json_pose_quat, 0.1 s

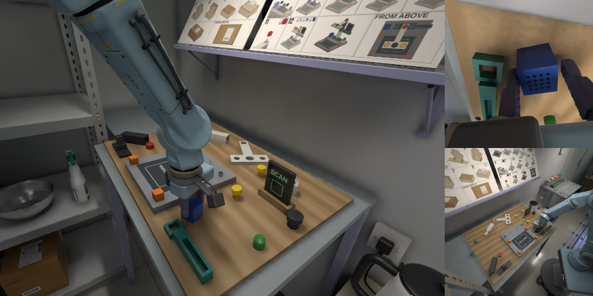R 396 -206 45, 0 1 -100, 95 -32 0, 45. Camera 43 -358 392, 87 19 -44, 24 -97 5
{"arm": {"position": [0.396, -0.206, 0.045], "rotation": [0.002, -0.813, -0.583, -0.001], "gripper": 0.045}}

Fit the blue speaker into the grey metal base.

{"arm": {"position": [0.399, -0.206, 0.039], "rotation": [0.001, -0.812, -0.583, -0.002]}}
